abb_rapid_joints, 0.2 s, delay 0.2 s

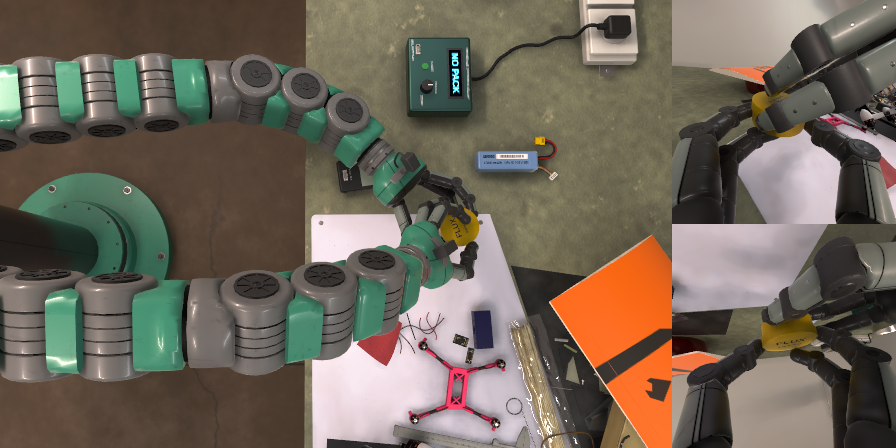R joints -12 21 13 9 21 15 -128, 975 -210 115, 68 27 -68, -25 96 12, 39, tips 0 -29 145, 12 41 147, -12 14 142. L joints -38 30 18 4 102 18 -12, 964 -201 88, 58 -81 -3, -80 -58 15, 35, tips 0 28 144, 12 -38 147, -12 -9 140. Camera 766 -269 937, 2 13 -99, 98 -18 0
T_ROB_R: MoveAbsJ [-12.3,20.6,13.4,8.6,20.7,14.6,-127.9], vmax, fine, tool0;
T_ROB_R: g_MoveTo 39.4;
T_ROB_R: Set_thumb [0.0,-29.0,144.7];
T_ROB_R: Set_index [11.5,41.2,147.0];
T_ROB_R: Set_middle [-11.5,13.8,142.4];
T_ROB_L: MoveAbsJ [-38.4,30.5,18.4,4.1,101.8,18.2,-12.1], vmax, fine, tool0;
T_ROB_L: g_MoveTo 34.7;
T_ROB_L: Set_thumb [0.0,28.1,144.2];
T_ROB_L: Set_index [11.5,-38.0,146.8];
T_ROB_L: Set_middle [-11.5,-9.5,140.5];

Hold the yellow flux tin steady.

T_ROB_R: MoveAbsJ [-12.5,21.0,13.9,7.7,22.4,16.0,-127.8], vmax, fine, tool0;
T_ROB_R: g_MoveTo 24.3;
T_ROB_R: Set_thumb [0.0,-12.0,139.7];
T_ROB_R: Set_index [11.5,9.2,140.0];
T_ROB_R: Set_middle [-11.5,13.4,142.5];
T_ROB_L: MoveAbsJ [-38.1,30.5,18.2,4.0,101.7,18.2,-11.9], vmax, fine, tool0;
T_ROB_L: g_MoveTo 20.2;
T_ROB_L: Set_thumb [0.0,7.7,138.2];
T_ROB_L: Set_index [11.5,-9.3,140.9];
T_ROB_L: Set_middle [-11.5,-12.3,142.2];
